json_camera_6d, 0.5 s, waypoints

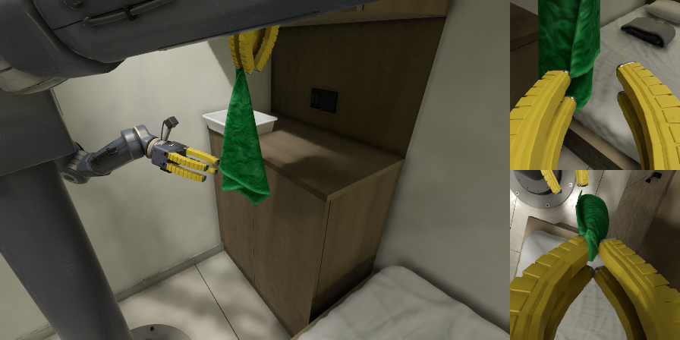R -16 -218 530, -19 76 61, 66 -36 66, 0. L -119 0 660, 91 34 -23, -32 25 -92, 43. Camera 1260, -2 -88 -47
{"right": {"position": [-0.016, -0.218, 0.530], "rotation": [-0.723, -0.534, 0.438, 0.664, -0.360, 0.656], "gripper": 0.000}, "left": {"position": [-0.119, 0.000, 0.660], "rotation": [0.254, -0.909, -0.332, -0.318, 0.245, -0.916], "gripper": 0.043}}

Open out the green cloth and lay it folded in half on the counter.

{"right": {"position": [-0.016, -0.218, 0.530], "rotation": [-0.723, -0.534, 0.438, 0.663, -0.360, 0.656], "gripper": 0.000}, "left": {"position": [-0.119, 0.000, 0.660], "rotation": [0.253, -0.909, -0.330, -0.312, 0.247, -0.918], "gripper": 0.042}}
